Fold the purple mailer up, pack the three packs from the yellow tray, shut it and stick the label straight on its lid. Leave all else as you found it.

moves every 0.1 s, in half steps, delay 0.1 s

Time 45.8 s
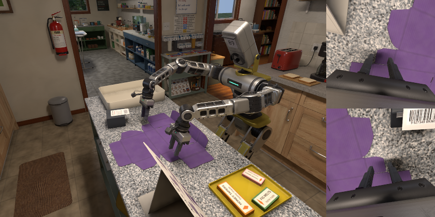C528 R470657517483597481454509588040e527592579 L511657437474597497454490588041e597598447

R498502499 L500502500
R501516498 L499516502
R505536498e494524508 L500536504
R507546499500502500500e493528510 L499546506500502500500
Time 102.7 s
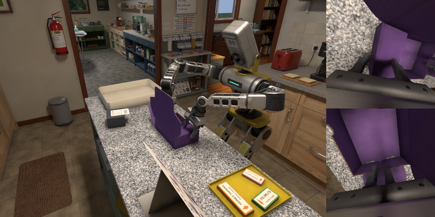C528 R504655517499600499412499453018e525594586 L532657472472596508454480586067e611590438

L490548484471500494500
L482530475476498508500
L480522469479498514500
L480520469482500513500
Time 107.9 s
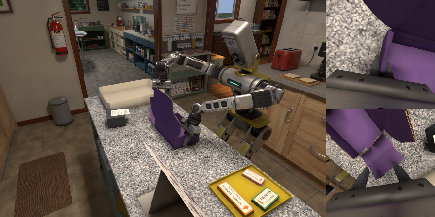C528 R496635535496600493400496508066e528585604 L526668464465592481453500588009e604590442

R472506562489580503500
R472506562489580503500e516498556
R474504563490578502500
R478504552492566503500
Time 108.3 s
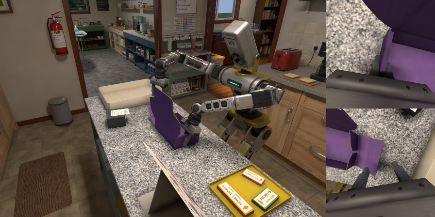C528 R489636551486598489428498570066e532585621 L526668464465592481453500588009e604590442

R484504539495548502500
R492502520497526501500
hold
R498502499
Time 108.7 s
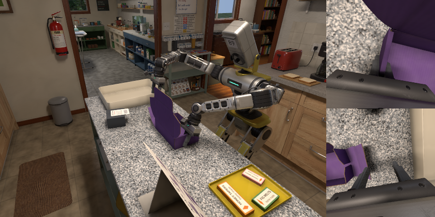C528 R486636558482598490452500588066e533586625 L526668464465592481453500588009e604590442

R498502499500500500500
R500506500
R501532498
R501562498
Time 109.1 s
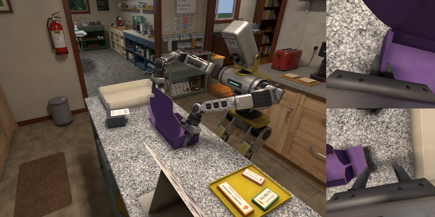C528 R486637558482598490453500588066e532587625 L526668464465592481453500588009e604590442

R501578498
R502572496
R510532480 L500504500498500504500
R519490463498500499500e496484478
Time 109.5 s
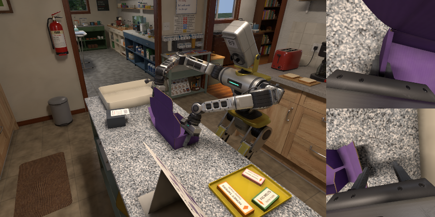C528 R486652557482598491453500588066e531591624 L526668464465592481453500588009e604590442

R525466452
R529464449496500498500
R530466448 L497504501
R529468445496498498500
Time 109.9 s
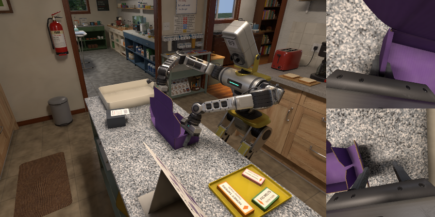C528 R492645547483598488453502588066e530587618 L526668464465592481453500588009e604590442

R530476443495498497500
R530482443495500497500
R531490441496500495500
R532498438494500495500
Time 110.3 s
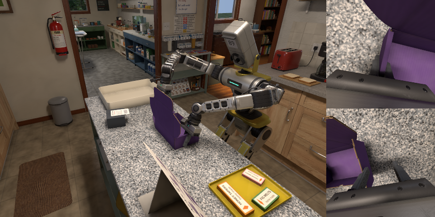C528 R498640534484598485453506588066e529584610 L526668464465592481453500588009e604590442

R531512440488500494500
R530526443484500492500e493510478
R526540450482500491500
R522550457482500491500
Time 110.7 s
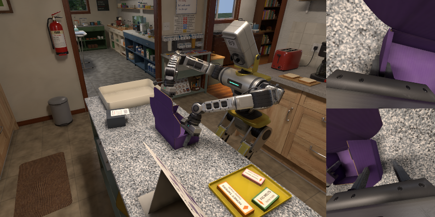C528 R505644522490596476454517587066e527586605 L526668464465592481453500588009e604590442

R519554463488500494500
R516558470496500498500
R508564484512498506500
R499564497526500516500
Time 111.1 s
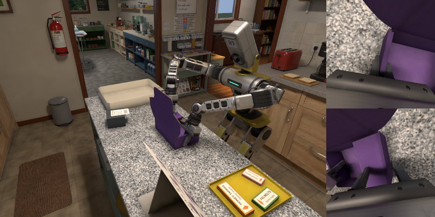C528 R509656514492595470454523586066e525592599 L526668464465592481453500588009e604590442

R484548501520502522500
R470528502506502523500
R463520501501500523500
R462520500500500522500
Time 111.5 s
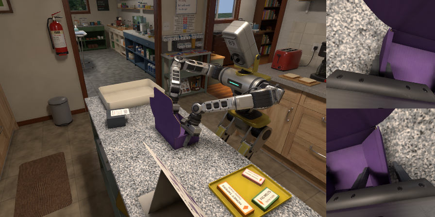C528 R505665514477595480453507588066e525592593 L526668464465592481453500588009e604590442

R469518499499502520500e501496489
R478512500499502515500
R488504498500500509500
hold
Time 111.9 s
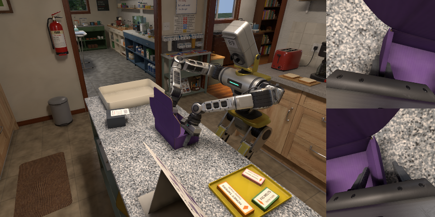C528 R499668514465592480452501588066e525591592 L526668464465592481452500588009e604590442

hold
hold
R499500502500500500460
R499500502500500500460
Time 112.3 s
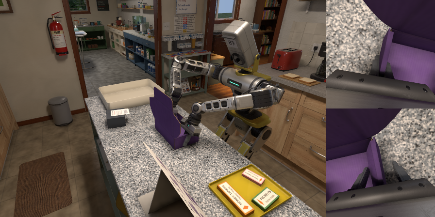C528 R499668514465591480452501588066e525591592 L526668464465592481452500588009e604590442

R497500501502500501460
R494502508504502502471
R495502506
hold
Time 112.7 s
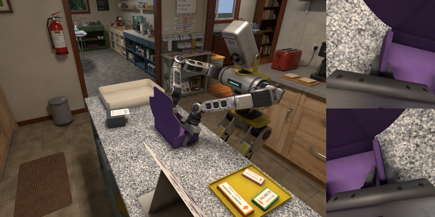C528 R499667514465592480453501588011e525591592 L526668464465592481452500588009e604590442

hold
hold
R502504496500500500497
hold
R502512496
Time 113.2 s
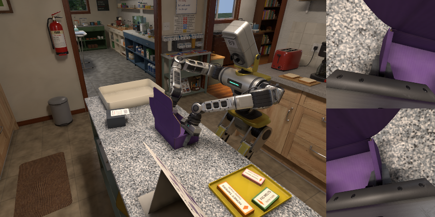C528 R499667514465592481453500588009e525591592 L526668464465592482452500588009e604590442

R501522498499500502508
R501530498 L498504499
R503536499500500500508
R503544499
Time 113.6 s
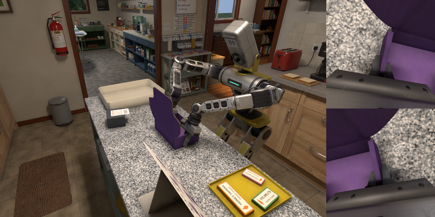C528 R499668514465592482453500588010e525592591 L526668464466592482452500588009e604590442

R501548498
hold
hold
R498534499
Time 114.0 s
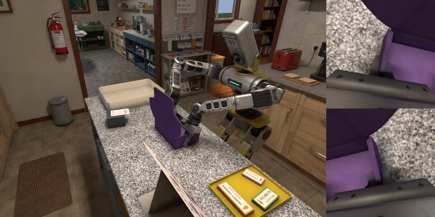C528 R499669514467593482453500588010e525593591 L527668464466592481452500588009e603590442

R498522499496500507500
R498512499
R497502496
R497500496
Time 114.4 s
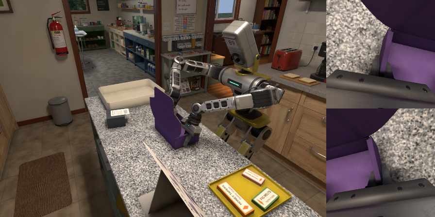C528 R499669515467593482453500588010e525592591 L527668464465592481452500588009e604590442

hold
hold
R499504497497498505520 L496506498499502502540
L496506498499502502540
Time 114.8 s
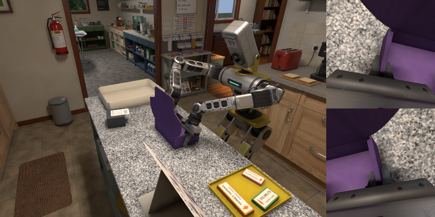C528 R499669515466592482453500588011e525592591 L526668464465592481452500588018e604590442

L498506499499500502540
L500506500500500500514
R501506498499500502500
L498506499
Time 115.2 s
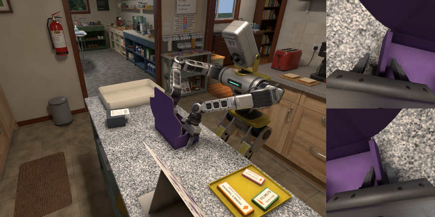C528 R499668514465592481453500588030e525592592 L526668464465592481453500588062e604590442

R501504498 L500502500
R508486502 L507486504
R517464507 L516464508
R526436511e510460523 L523434512
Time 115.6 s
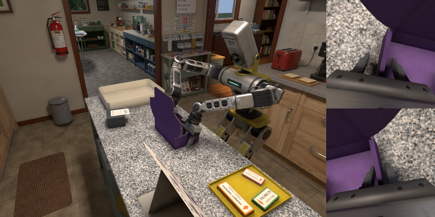C528 R501665515465592481453500588030e526590593 L528665465465592481453500588062e606588442

R532422517e515452528 L530420516
R534416518e517454532 L534416518
R531420518e518460530 L537420510500504500500
R515444524 L554452474500522496500
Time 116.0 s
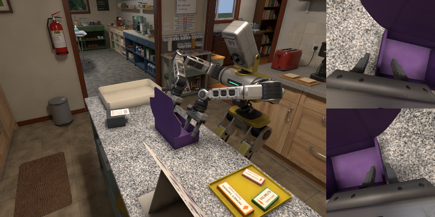C528 R507647519464591481453500588030e529580600 L535647468464591481454500589062e614579440

R497472528500500500500 L575486433499542493500
R488486528 L584504413500550491500e621532441
R487486529 L586506412498552490500e618538455
R488486532 L587504415498552490500e614546467
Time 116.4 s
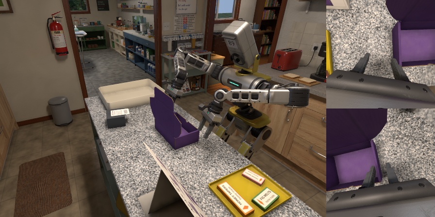C528 R506642525464591480453500588030e531578607 L553645451465593493487503599062e639585429

R488486532 L587504415498552490500e605546480
R487484529499500502500 L586504412498554490500
R487486529 L586504412497554489500
R489486530 L587502410497552489500
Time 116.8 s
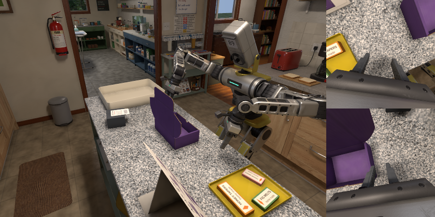C528 R503638532463591480452500588030e532579614 L572646432471595505527503596062e660596426

R489484530 L587504410498552490500
R486484531 L586512412498552490500
R487486529 L585520416498550490500
R490488524 L571524429497542492500
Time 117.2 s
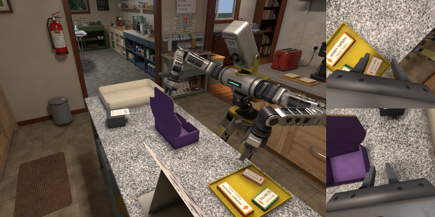C528 R500635539463591480452500588030e534580621 L591648413480597514562501579062e670603427

R493492517 L552522448497530494500
R497496510 L526514471497516496500
hold
L499500497499500497500
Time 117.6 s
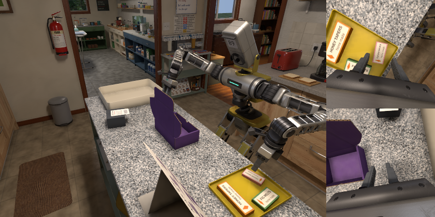C528 R500634541463591480452500588030e534580623 L598651406485598516573500569062e672605427

hold
L500500500
L500506500
L497528501
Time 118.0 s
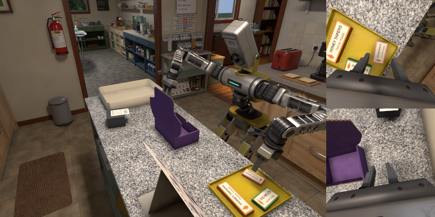C528 R500634541463591480453500588030e534580623 L598651406486598515572500569062e672604427

L496552503
L497562501
L498560499
L498550499
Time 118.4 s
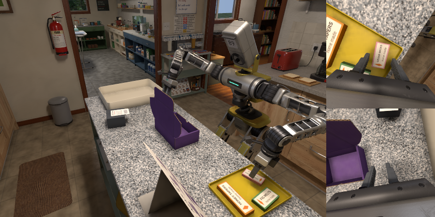C528 R500634541463591480453500588030e534580623 L598664406486598515572500569062e671606427

L500538500
L500520500
hold
hold
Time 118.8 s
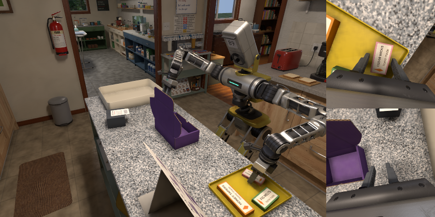C528 R500634541463591480453500588030e534580623 L598669407486598515572500569062e671607427

L500500500500500500478
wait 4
L500500500500500500494
hold
hold
L500472500
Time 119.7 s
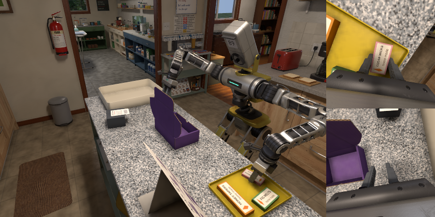C528 R500634541463591480453500588030e534580623 L598669407486598515572500569044e671607427

L495440504
R499500502 L480420521500492500500
L464412540500484500500
L447418558500478500500
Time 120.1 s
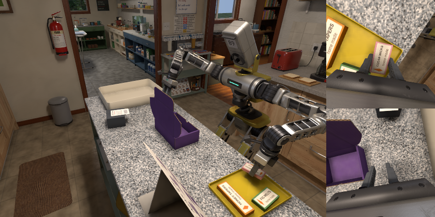C528 R500634541463591480453500588030e534580623 L595655410485598515569500572044e670604427

L436434570500472500500e464462495
L429456580500468500500
L424474585500466500500
L421490587502466501500
